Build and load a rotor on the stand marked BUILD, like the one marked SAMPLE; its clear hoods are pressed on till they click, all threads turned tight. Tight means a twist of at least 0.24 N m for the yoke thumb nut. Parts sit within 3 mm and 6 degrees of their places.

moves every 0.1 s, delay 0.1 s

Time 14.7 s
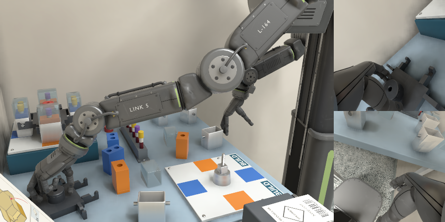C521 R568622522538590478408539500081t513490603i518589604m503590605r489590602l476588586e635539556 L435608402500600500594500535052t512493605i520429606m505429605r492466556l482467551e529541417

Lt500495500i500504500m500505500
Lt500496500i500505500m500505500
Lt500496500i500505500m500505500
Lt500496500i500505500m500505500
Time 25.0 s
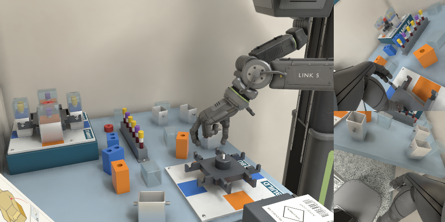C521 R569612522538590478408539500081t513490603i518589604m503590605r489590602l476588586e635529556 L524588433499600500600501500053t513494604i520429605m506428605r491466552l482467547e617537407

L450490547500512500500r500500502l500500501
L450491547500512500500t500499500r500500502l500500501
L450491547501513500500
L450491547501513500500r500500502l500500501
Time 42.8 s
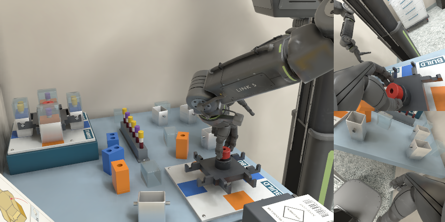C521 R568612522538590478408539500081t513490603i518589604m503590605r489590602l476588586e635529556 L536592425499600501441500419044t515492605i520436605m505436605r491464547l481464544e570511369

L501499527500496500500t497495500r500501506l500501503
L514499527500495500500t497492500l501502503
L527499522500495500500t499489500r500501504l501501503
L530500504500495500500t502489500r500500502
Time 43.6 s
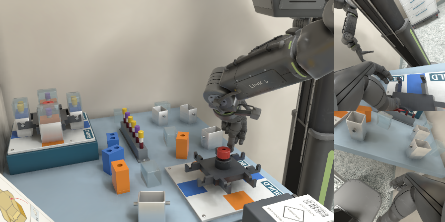C521 R569612522538590478408539500081t513490603i518589604m503590605r489590602l476588586e635529556 L544592428498600501450500413037t513483604i520434605m505434605r491466555l482467550e573506367

L475500492500495500500t499507500
L475500503500495500500t496508500
L477500511500496501500t491508500
L484500521500496500500t489505500
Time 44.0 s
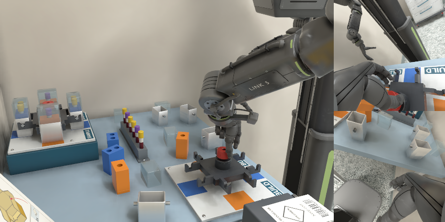C521 R569612522538590478408539500081t513490603i518589604m503590605r489590602l476588586e635529556 L538592425499600501456500410044t522491604i520434605m505434605r491466555l482467550e571508367

L493500528500496500500t488498500
L508500530500495500500t490493500
L523500527500495500500t495490500
L528499509500495500500t499491500
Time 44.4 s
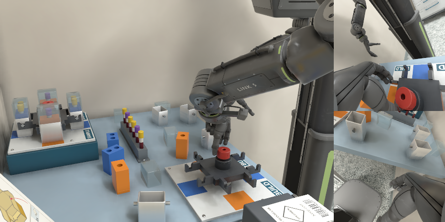C521 R568612522539590478408540500081t513490603i518589604m503590605r489590602l476588586e635529556 L536593433499600500460500408047t507493604i520434605m505434605r491466555l482467550e571512369

L524499487500495500500t502494500
L510500474500495500500t505499500
L495500472500496500500
L483501479500496500500t505505501
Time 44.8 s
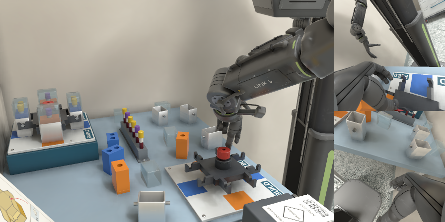C521 R569612522538590478408539500081t513490603i518589604m503590605r489590602l476588586e635529556 L543592430499600500466500406035t510482604i520434605m505434605r491466555l482467550e574505366

L476501487500495500500t501509501
L475501498500495500500t497510501
L475500507500495501500t492510500
L480500517500496501500t491507500
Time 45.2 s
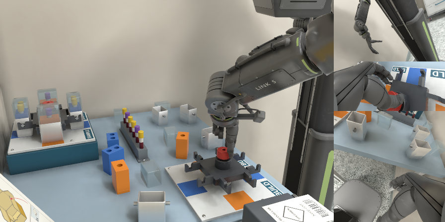C521 R569612522538590478408539500081t513490603i518589604m503590605r489590602l476588586e635529556 L537593426499600500471500404044t522490604i520434605m505434605r491466555l482467550e573506366

L488500526501496500500t489499500
L503500531501496500500t490493500
L518499531500495500500t493489500
L526499514500495500500t499488500
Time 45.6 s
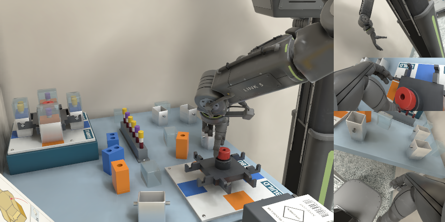C521 R568612522539590478408540500081t513490603i518589604m503590605r489590602l476588586e635529556 L534593433499600500476500403051t507497604i520434605m505434605r491466555l482467550e572511368

L527499492500495500500t503490500
L515500476500495500500t504496500
L500500472500495500500t505500500
L487501477500495500500t504505501
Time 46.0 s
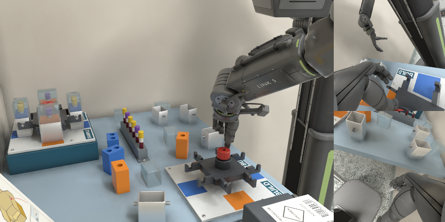C521 R569612522538590478408539500081t513490603i518589604m503590605r489590602l476588586e635529556 L541592431499600500482500402035t510481604i520434605m505434605r491466555l482467550e575504365

L479501484500495500500t502509501
L475501494500495500500t497510501
L474501503500496501500t493510500
L477500514500496501500t490507500
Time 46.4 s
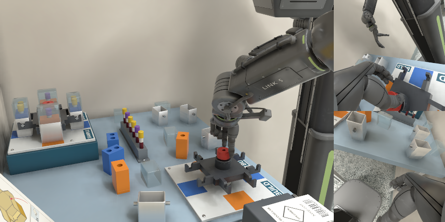C521 R569612522538590478408539500081t513490603i518589604m503590605r489590602l476588586e635529556 L537593426499600500488500401044t523490604i520434605m505434605r491466555l482467550e574505366

L484500523501496500500t489499500
L497499531501495500500t489493500
L513499533500495500500t493489500
L524499519500495500500t498488500
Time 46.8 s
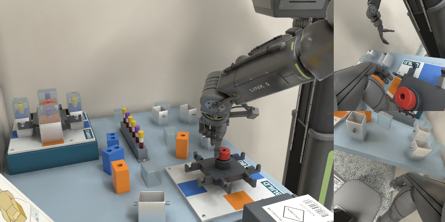C521 R568612522539590478408540500081t513490603i518589604m503590605r489590602l476588586e635529556 L533593434499600500493500400048t506494604i520434605m505434605r491466555l482467550e573509368

L528500497500495500500t502491500
L518500479500495501500t505497500
L505500472500495500500t506501500
L491501475500495500500t505505501
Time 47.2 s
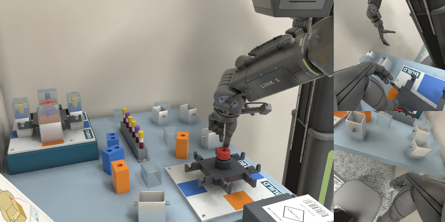C521 R569612522538590478408539500081t513490603i518589604m503590605r489590602l476588586e635529556 L540593432499600500498500400035t510481604i520434605m505434605r491466555l482467550e576503365

L482501481500495500500t502509501
L477501490500496500500t497510501
L475501498500496500500t493509501
L485500496t491506500
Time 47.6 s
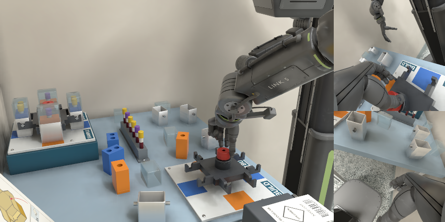C521 R569612522538590478408539500081t513490603i518589604m503590605r489590602l476588586e635529556 L536593426499600500504500400044t522490604i520434605m505434605r491466555l482467550e576503365

L498500489500498501500t489499500
L506499488t490496499
Lt496495500
Lt501496500
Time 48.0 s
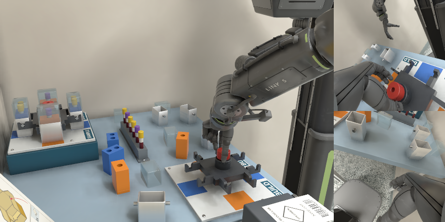C521 R568612522538590478408539500081t513490603i518589604m503590605r489590602l476588586e635529556 L534593423498600500507500400046t510492604i520434605m505434605r491466555l482467550e576500364

Lt503497500
hold
L500500501
L500500503
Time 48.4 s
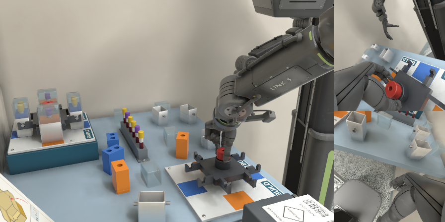C521 R568612522538590478408539500081t513490603i518589604m503590605r489590602l476588586e635529556 L535593422498600500506500400042t512488604i520434605m505434605r491466555l482467550e576500364

L500500509
L497500514
L491500514
L486500515
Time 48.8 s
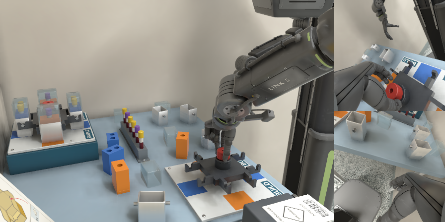C521 R568612522538590478408539500081t513490603i518589604m503590605r489590602l476588586e635529556 L535593425498600500506500400045t513491604i520434605m505434605r491466555l482467550e576502365

L485499519t499494500
L490499527t499491500
L504500533t501488500
L518500529t503488500
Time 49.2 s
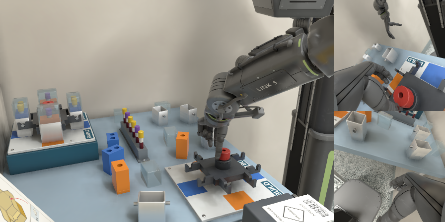C521 R568612522538590478408539500081t513490603i518589604m503590605r489590602l476588586e635529556 L530593431498600500506500400047t509493604i520434605m505434605r491466555l482467550e574508367

L529500510t505491500
L528499489t502499500
L516499475t500503500
L501500473t499504500
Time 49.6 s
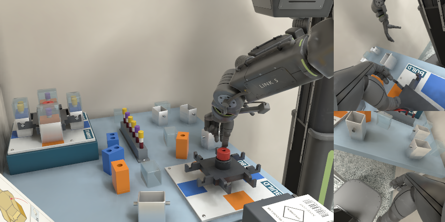C521 R569612522538590478408539500081t513490603i518589604m503590605r489590602l476588586e635529556 L538593433498600500506500400038t513484604i520434605m505434605r491466555l482467550e576504365

L489501477t499505500
L481501485t497507501
L476500495t494508501
L479500498t489507500
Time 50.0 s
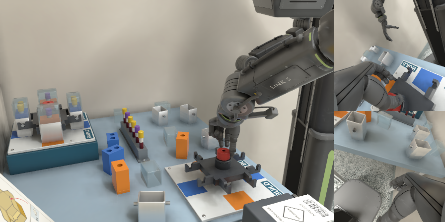C521 R569612522538590478408539500081t513490603i518589604m503590605r489590602l476588586e635529556 L537593426499600500507500400041t522487604i520434605m505434605r491466555l482467550e576502365

L491501492t488501500
L503501488t488495499
L508500489t494494500
L506499494t501496500
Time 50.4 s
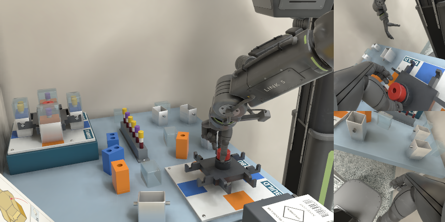C521 R568612522538590478408539500081t513490603i518589604m503590605r489590602l476588586e635529556 L534594424498600500507500400045t509492604i520434605m505434605r491466555l482467550e576501364

Lt504497500
hold
hold
Lt501499500i500502500m500501500
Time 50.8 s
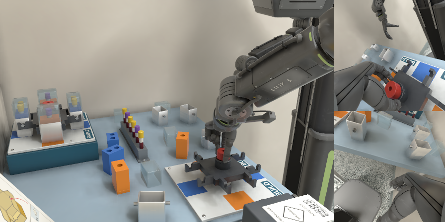C521 R568612522538590478408539500081t513490603i518589604m503590605r489590602l476588586e635529556 L535593422498600500506500400042t512488604i520434605m505434605r491466555l482467550e576500364

Lt501495500i500505500m500505500
Li500505500
Lt500496500i500505500m500505500
Lt500496500i500505500m500505500
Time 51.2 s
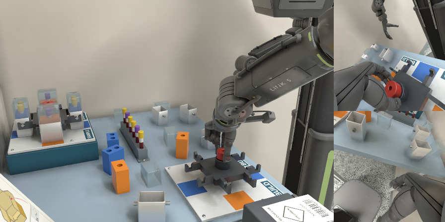C521 R568612522538590478408539500081t513490603i518589604m503590605r489590602l476588586e635529556 L535593422498600500506500400033t513484604i520438605m505438605r491466555l482467550e576500364

Li500505500m500505500
Lt500496500i500505500m500505500
Lt500499500i500501500m500501500
Lt501490498i499505499m500504499r500500499l500500499
Lt501482495i499508497m500507497r500500497l500500498
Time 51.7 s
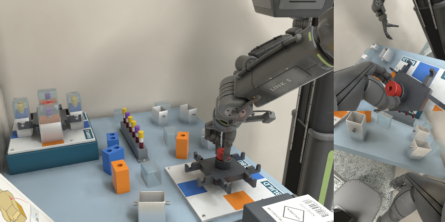C521 R568612522538590478408539500081t513490603i518589604m503590605r489590602l476588586e635529556 L535593423498600500506500400027t513482604i520442606m505442605r491466555l482467550e576500364

L500500501500502500500t502477493i498511497m499510496
L500500501500519500500t502479494l501500498
L501500501500541500500t502478494i498512497m500511497r500500498l501500498
L501500501500559500500m500510496r500500498e479530514
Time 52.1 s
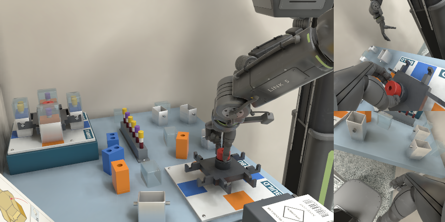C521 R568612522538590478408539500081t513490603i518589604m503590605r489590602l476588586e635529556 L535594422498600500488500401024t513480604i519443605m504443605r491466552l483467547e575503365

L500500501500568499500t501478493r500500498l500500498
L500499501500572499500e463529520
L500499501500573499500r500500498l500500498e454519520
L500500501499571500500e444504518
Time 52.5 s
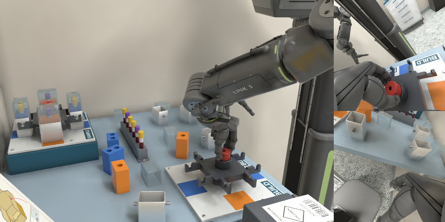C521 R568612522538590478408539500081t513490603i518589604m503590605r489590602l476588586e635529556 L535594422499600502421500438024t513481604i519444605m504444605r492466550l482467545e564512371

L500500502499569500500e434489518
L500500502499569500500t500478493m501509497r500499498l500499499e428478522
L500499500499570500500e427473528
L499499499499571500500t497478493m500508497e431472534
